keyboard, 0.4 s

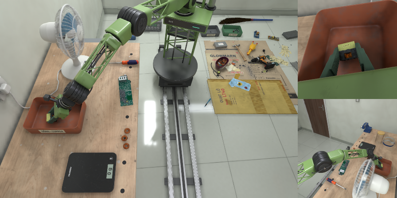R -497 874 465, -72 67 -20, -27 0 96, 43. Base. Camera 898, 1 83 56, 100 -1 0

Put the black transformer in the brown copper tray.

> f4 x10
